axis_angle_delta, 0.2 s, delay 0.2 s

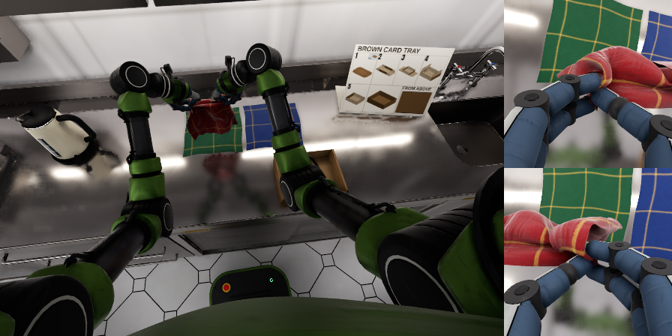R 694 -7 297, 39 19 -90, 15 -98 -14, 0, tips 0 -3 144, 12 7 145, -12 4 147. L 691 125 293, 41 -10 -91, 5 -99 14, 0, tips 0 11 142, 12 3 145, -12 1 145. Base. Camera 101 -9 873, 48 -7 -88, -15 -99 0

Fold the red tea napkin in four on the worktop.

right position: 0.5 0.2 1.0; rotation: -0.15 -0.91 -0.39 0.9; thumb: 0.0 2.7 -1.8; index: 0.0 -2.0 -1.0; middle: 0.0 -2.4 -1.4
left position: 0.8 0.2 1.0; rotation: -0.05 -0.70 -0.71 1.2; thumb: 0.0 -2.2 -1.2; index: 0.0 1.9 -1.2; middle: 0.0 1.8 -1.1
base: 0.0 0.0 0.0
